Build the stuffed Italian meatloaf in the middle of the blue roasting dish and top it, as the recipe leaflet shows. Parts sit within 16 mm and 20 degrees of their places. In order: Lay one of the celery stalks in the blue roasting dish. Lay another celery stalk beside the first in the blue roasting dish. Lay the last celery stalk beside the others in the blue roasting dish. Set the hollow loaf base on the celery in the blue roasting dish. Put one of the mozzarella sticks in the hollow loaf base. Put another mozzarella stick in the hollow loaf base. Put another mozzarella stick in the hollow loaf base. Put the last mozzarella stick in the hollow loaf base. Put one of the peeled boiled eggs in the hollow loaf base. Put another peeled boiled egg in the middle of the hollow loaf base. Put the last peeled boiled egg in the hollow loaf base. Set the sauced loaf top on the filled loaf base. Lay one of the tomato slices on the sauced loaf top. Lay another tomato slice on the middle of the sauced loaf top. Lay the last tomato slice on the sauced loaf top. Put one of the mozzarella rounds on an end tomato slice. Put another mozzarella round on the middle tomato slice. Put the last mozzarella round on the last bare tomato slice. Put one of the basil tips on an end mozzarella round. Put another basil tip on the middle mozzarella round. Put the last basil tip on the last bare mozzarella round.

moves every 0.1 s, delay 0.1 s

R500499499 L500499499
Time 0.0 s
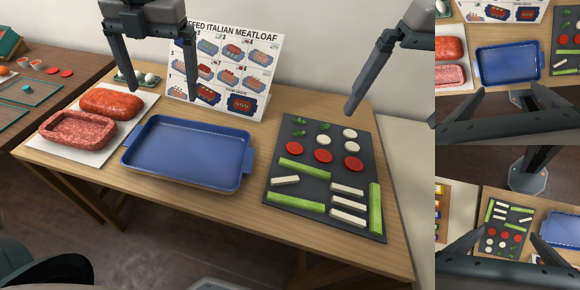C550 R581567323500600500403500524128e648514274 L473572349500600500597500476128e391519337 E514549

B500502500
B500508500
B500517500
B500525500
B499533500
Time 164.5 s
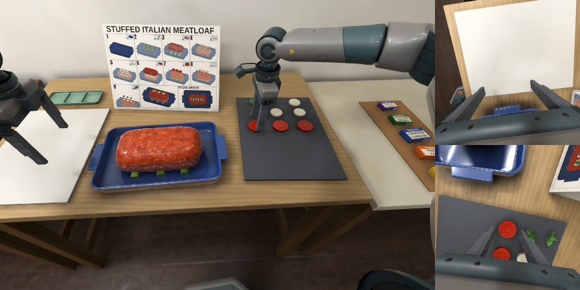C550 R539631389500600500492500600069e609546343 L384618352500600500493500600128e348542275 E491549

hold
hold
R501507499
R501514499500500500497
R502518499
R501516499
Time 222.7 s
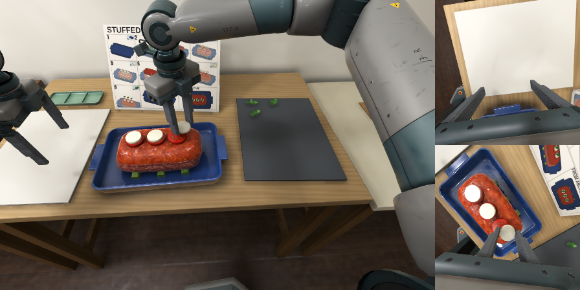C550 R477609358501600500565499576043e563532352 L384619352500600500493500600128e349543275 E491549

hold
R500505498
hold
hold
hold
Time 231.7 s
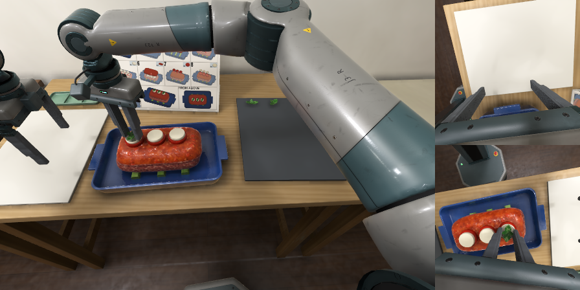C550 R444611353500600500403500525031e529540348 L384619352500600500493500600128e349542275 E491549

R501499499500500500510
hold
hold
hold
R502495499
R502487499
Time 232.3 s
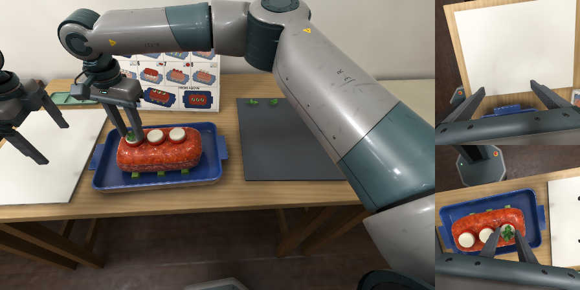C550 R444611353500600500403500525041e529540348 L384619352500600500493500600128e349542275 E491549

R509480504500501500500
R521477513500504500500
R536482525500509500504
R549492535500515500500
R557502541500520500500
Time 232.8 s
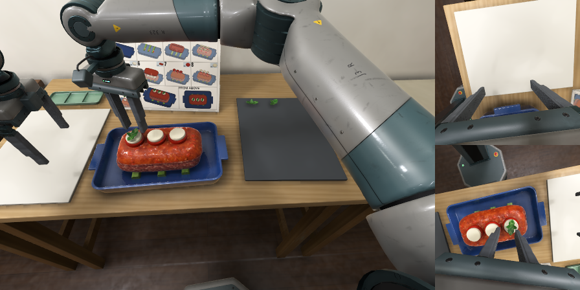C550 R449604356500600500404500529041e534537349 L384619352500600500493500600128e349542276 E491549

R561509543500523500500
R561512544500524500500
R561514543500524500500e549507506
R561514544500524500500
R562515544500524500500
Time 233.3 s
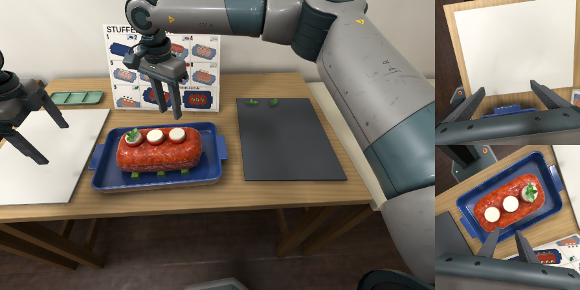C550 R471607373500600500417500556045e554538352 L384619352500600500493500600128e348542275 E491549

R562515544500524500500
R562515543501523499500
R561515543501523499500
R561514544501524500500
R561515544500524500500
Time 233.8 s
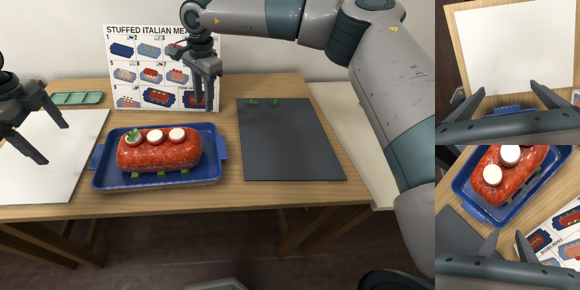C550 R495614391500600500439500579045e571542353 L384619352500600500493500600128e348542275 E491549

R562515544500524500500
R562515544500524500500
R562515543501524500500
R561518543501524499500
R560521542501524499500
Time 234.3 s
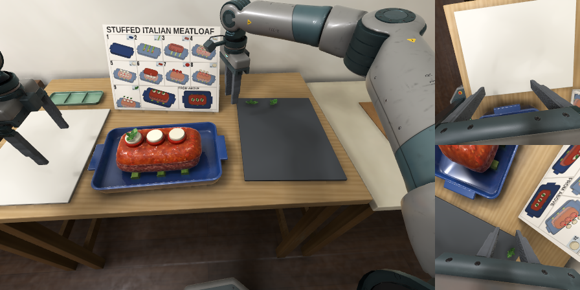C550 R519620409500600499468501595045e582547352 L384619352500600500493500600128e348542275 E491549

R552524537501521499500
R540527528501517500500
R526523517501511500500
R514515508
hold
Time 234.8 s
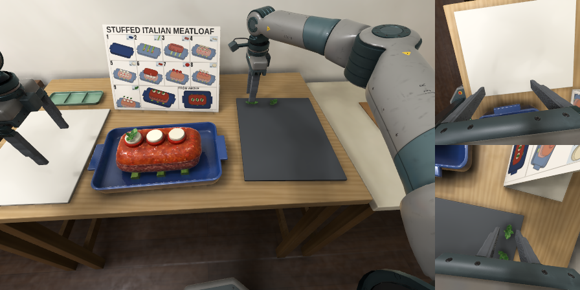C550 R537630423500600499495501600045e584553352 L384619352500600500493500600128e348542275 E491549

hold
hold
R500499499
R500500499501501500500
R500506499501503500500
R500512499501505500500
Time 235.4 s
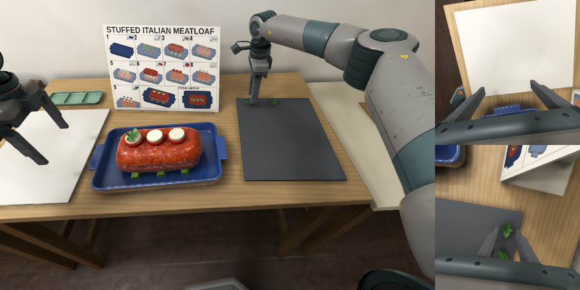C550 R539631424500600500497500600045e584554352 L384619352500600500493500600128e348542275 E491549

R500515499
R500514499
R501510499
R501505499
hold
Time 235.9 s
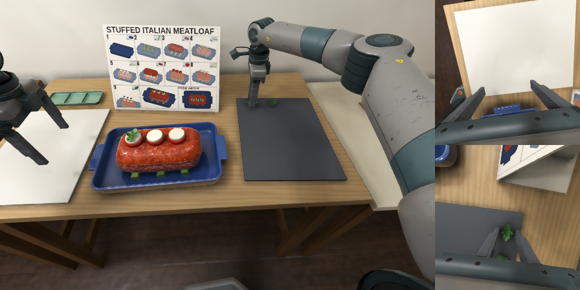C550 R538637424500600500502500600045e584557352 L384619352500600500493500600128e348542275 E491549

R501499499500500500494
hold
R501499499500500500494
hold
R501499499500500500496
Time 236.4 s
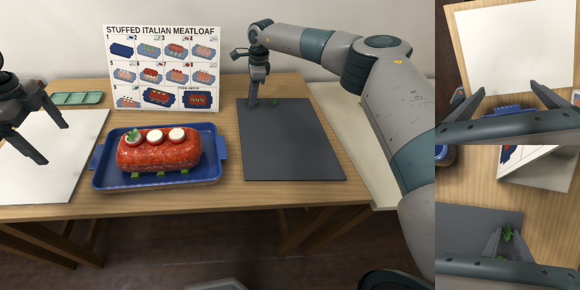C550 R538637424501600500502500600033e584557352 L384619352500600500493500600128e348542275 E491549

hold
R501497498
R501484498
R501471498
R501471499
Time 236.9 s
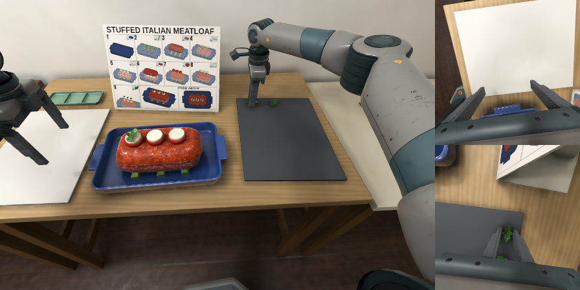C550 R538636424501600500502500600031e584557352 L384619352500600500493500600128e348542275 E491549

R501481498
hold
hold
hold
hold
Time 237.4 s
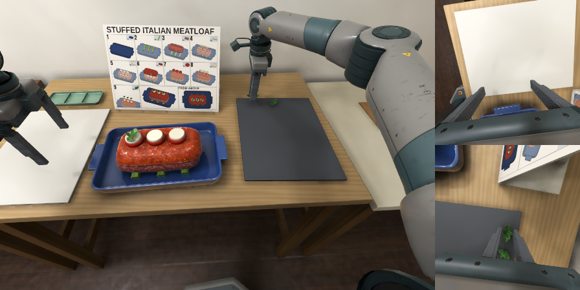C550 R538629424501600500502500600031e584553352 L384619352500600500493500600128e348542275 E491549

R494489493500496500500e496491500
R486479486500491500500e499487499
R472473475500485500500e500482498
R461472464500479500500
R452476456500476500500
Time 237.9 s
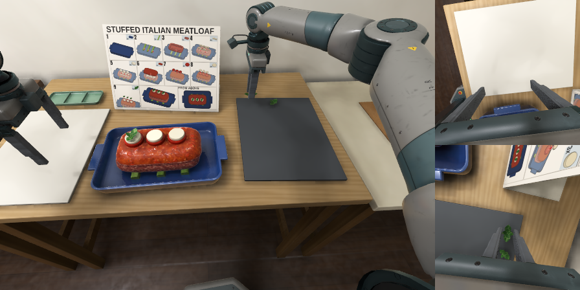C550 R535625421501600501494499600031e585549351 L384619352500600500493500600128e348542275 E491549

R448480453500474500500
R446483451499473500500
R446484451499473500500
R446484451499473500500
R446484451499473501500
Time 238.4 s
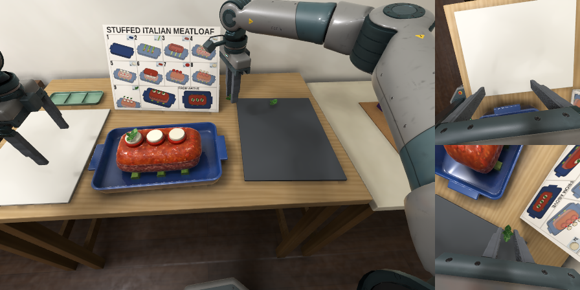C550 R514617403501600501460499592031e582544352 L384619352500600500493500600128e348543275 E491549

R446485450499473501500
R446485450499473500500
R446485450499473500500
R445484450499473500500e460490501
R446485451499473500500e458491500
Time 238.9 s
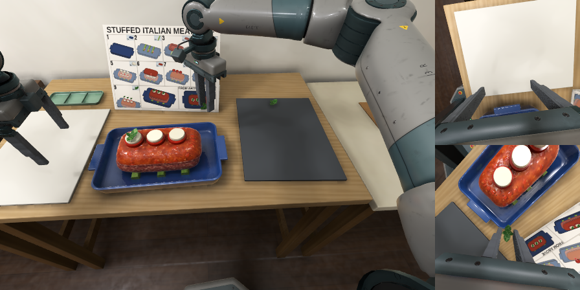C550 R492611384501600501429500571031e572540353 L384619352500600500493500600128e348543275 E491549

R446485451500473500500e454491499
R446487450500474500500e453492497
R447490451500474501500
R451499455499478501500
R458509461499482500500
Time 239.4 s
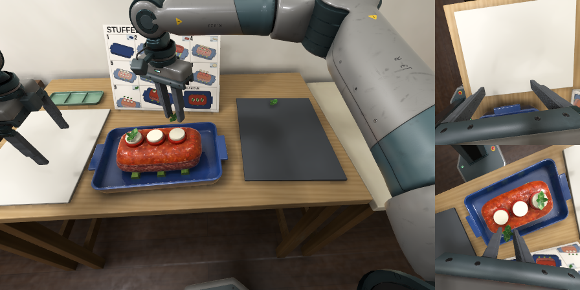C550 R470606365501600501409500541031e554536352 L384619352500600500493500600128e348542275 E491549

R472514473499489500500
R485515485
R495510494500498501500
hold
hold
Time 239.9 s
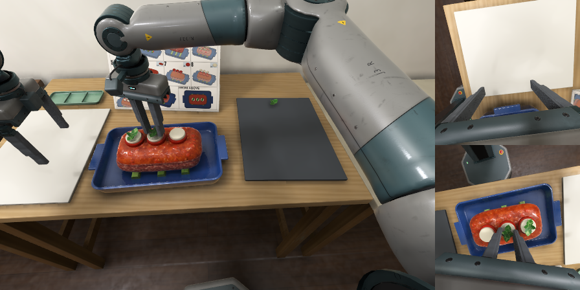C550 R459610355501600500403501526031e544538351 L384619352500600500493500600128e349542275 E491549

hold
hold
R501499499500500500510
hold
hold
hold
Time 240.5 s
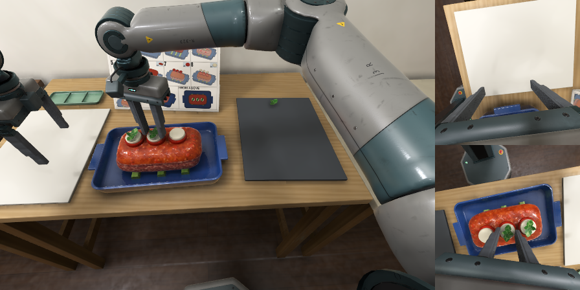C550 R459610355500600500403500525041e544539351 L384619352500600500493500600128e348542275 E491549

R502495499
R502487499
R508481504
R520477512500501500500
R535481522500503500504
R548490530500505500500
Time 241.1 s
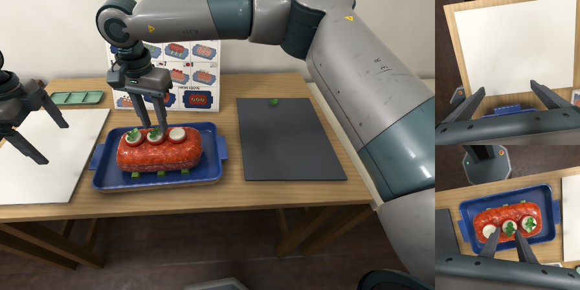C550 R462605357500600500403500526041e546536351 L384619352500600500493500600128e349542275 E491549

R556500536500507500500
R559508538500507500500
R560511539500508500500
R560512538500508500500
R560513538501508500500e546508498
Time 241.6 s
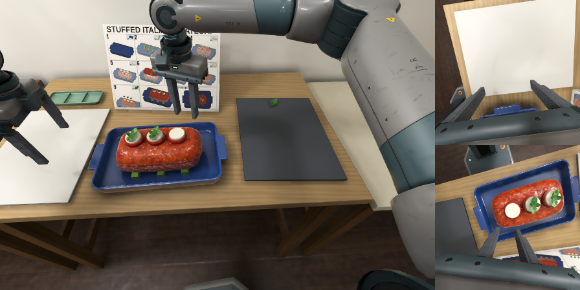C550 R483606371500600500406500534045e564537353 L384619352500600500493500600128e348542275 E491549

R560513538501507500500
R560513539501507500500
R560513539500507500500
R560514539500508499500
R560514539500508499500
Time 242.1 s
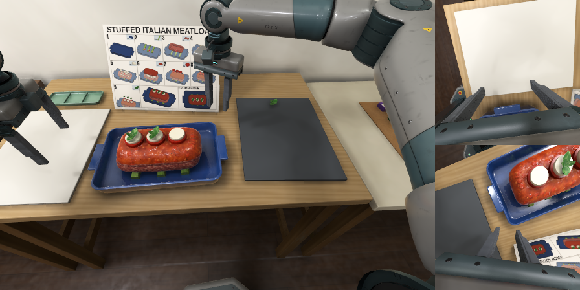C550 R506612387500600500410499544045e583541351 L384619352500600500493500600128e348542275 E491549

R560514538500508499500
R561513538501508500500
R561513538501508500500
R560513539501507500500
R560514539500507500500
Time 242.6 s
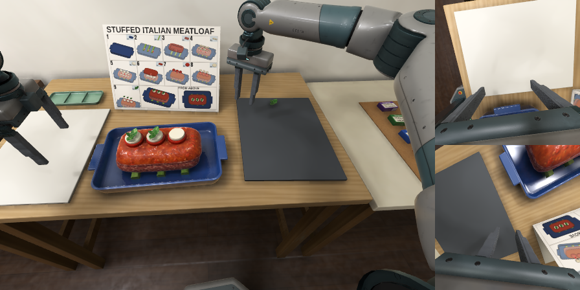C550 R530617403500600500415500553045e595546349 L384619352500600500493500600128e348542275 E491549

R560515539500507500500
R559516538501508500500
R558520537501508499500e501512500
R551523532501507499500
R539525524501506499500
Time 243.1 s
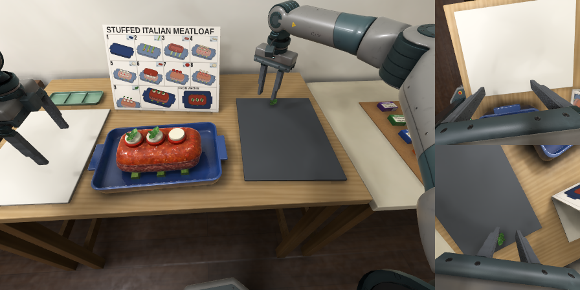C550 R553625418500600500421500562045e600551347 L384619352500600500493500600128e348543275 E491549

R525522515
R512514507
R505506503
hold
hold
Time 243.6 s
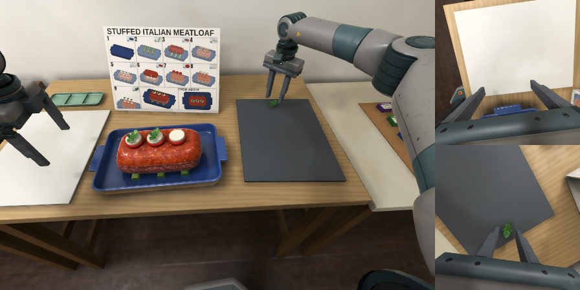C550 R561633424500600500424500565045e599556347 L384620352500600500493500600128e348543275 E491549

hold
R500506499 Le502507504
R500513499500501501500
R500517498
R501515499
R501509499
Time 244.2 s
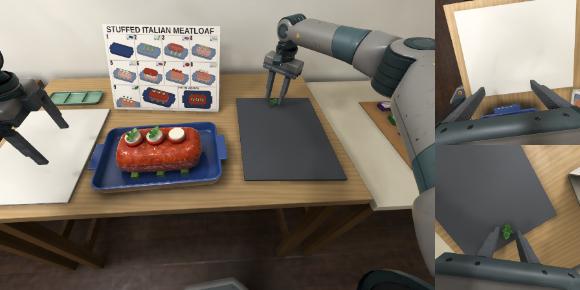C550 R561634424500600500424500565045e599557347 L384618352500600500493500600128e348543275 E491549

hold
hold
R500500498500500500494
hold
hold
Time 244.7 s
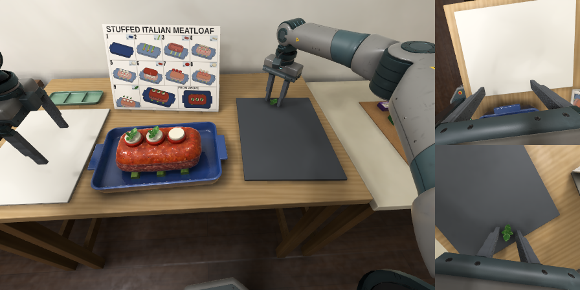C550 R561637424500600500425500566040e599558348 L384618352500600500493500600128e348543275 E491549

R501500499
R501500499500500500494
hold
hold
R500499499500500500496
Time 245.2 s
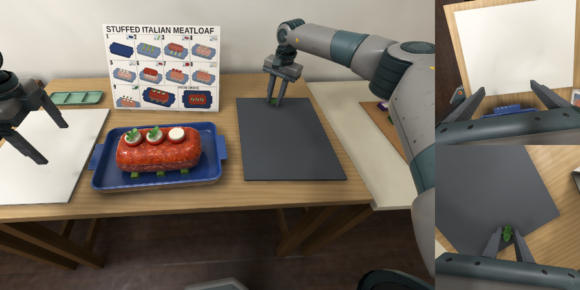C550 R561637424500600500425500566033e599559348 L384618352500600500493500600128e348543275 E491549

hold
R501496499
R501483498
R501470498
R500471498
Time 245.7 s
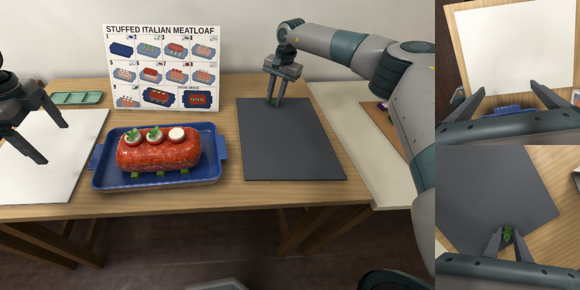C550 R561636424500600500425500566031e599558347 L384618352500600500493500600128e348543275 E491549

hold
hold
hold
hold
R494488494500499500500
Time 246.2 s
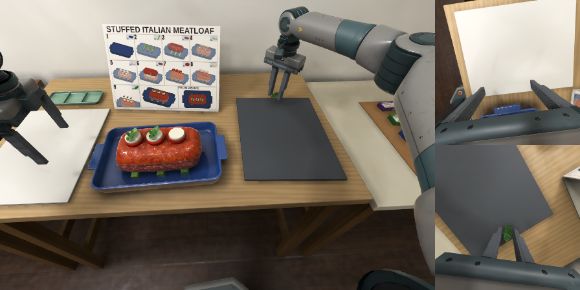C550 R561629424500600500425500566031e599555347 L384618352500600500493500600128e348543275 E491549

R485478486501497500500
R470472475501495500500
R457472464500493500500
R447476457499491500500
R443479454499491500500
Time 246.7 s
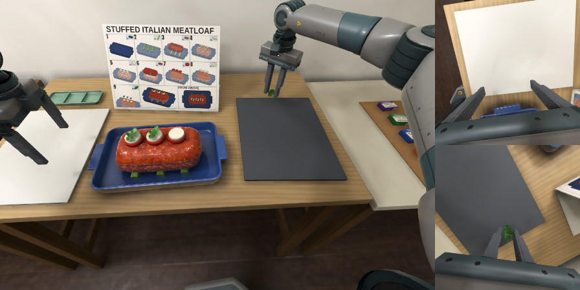C550 R553622418500600501422499562030e601551347 L384618352500600500493500600128e348543275 E491549

R441482452499490500500
R440484451500490500500
R440484451500490500500e480490506
R440484451499491501500e475487507
R440485451499491501500e471489508
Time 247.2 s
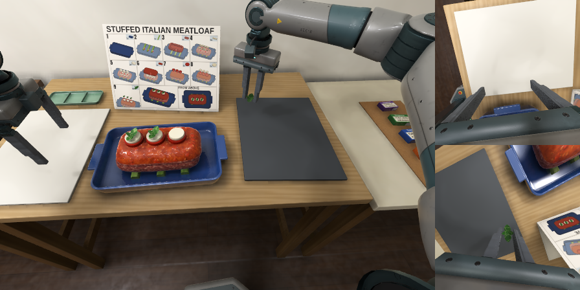C550 R530615400501600501414500551030e598546348 L384618352500600500493500600128e348543275 E491549

R441485451499491501500
R440485451499490500500
R441484452499490500500
R441485452499490500500
R441485452500491500500
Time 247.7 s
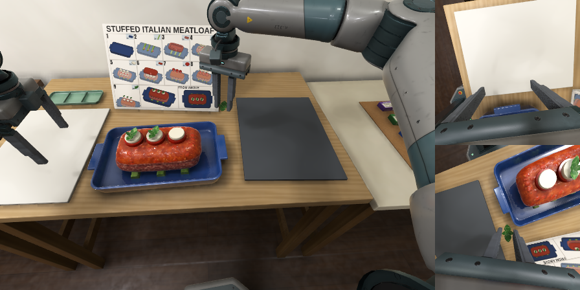C550 R506609381500600501408500540030e586541351 L384618352500600500493500600128e348543275 E491549

R441486451500491501500
R442489452500491501500e451490503
R447499455499492501500
R454509461499494500500
R469515473
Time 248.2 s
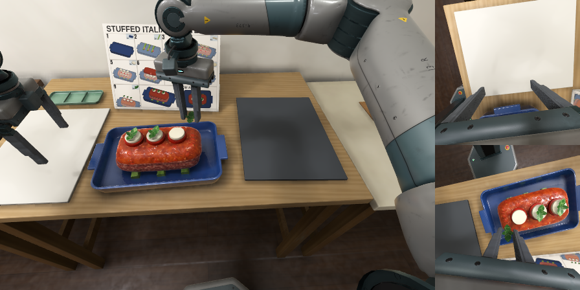C550 R483604363500600501404500528030e567537353 L384618352500600500493500600128e348543275 E491549

R484515485
R495510494
R500505498
hold
hold
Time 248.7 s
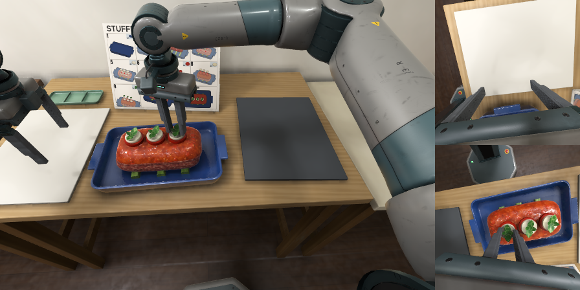C550 R475609356501600500403501526030e559539353 L384618352500600500493500600128e348543275 E491549

hold
R501499499501500501511
hold
hold
R502499499500500500500
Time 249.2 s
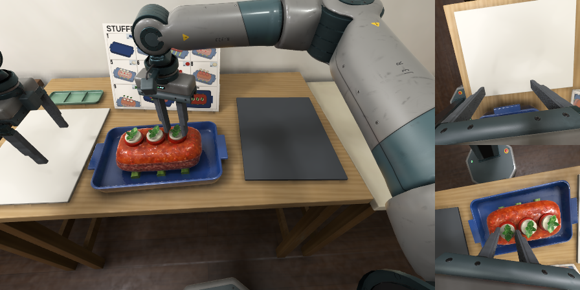C550 R474610356500600500403500525041e560539353 L384618352500600500493500600128e348543275 E491549

R501498499
R501491500
R503483500
R516474501
R532470502500500500540
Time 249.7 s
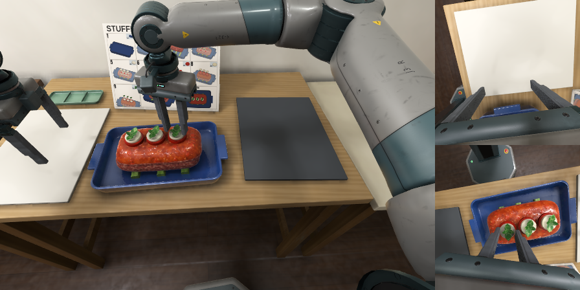C550 R475608356500600500403500525041e560538353 L384618352500600500493500600128e348543275 E491549

R548468503500500500540
R559469504500500500540
R565472505500500500540
R566476504500500500538e561489488
R558483504
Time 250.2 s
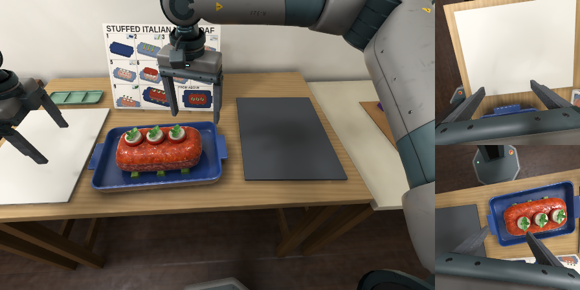C550 R492596358500600501403499526119e577533351 L384618352500600500493500600128e348543275 E491549

R546491502
R529496501499500499500
hold
R506499500
hold
